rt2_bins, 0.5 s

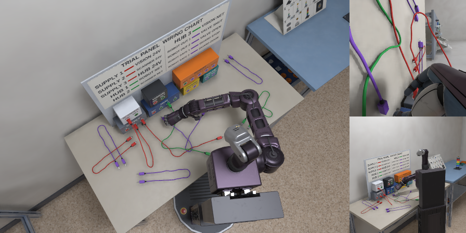R 397 241 60, 47 45 -76, -69 72 0, 16, tips 13 19 104, 13 60 105, 5 36 62, -8 33 55, -18 32 50. Base. Camera -114 237 1322, 38 -3 -92, -9 -100 -1

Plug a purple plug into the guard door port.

0 141 141 100 129 126 130 202 128 128 128 128 128 128 128 128 128 128 128 128 128 128 128 128 128 128
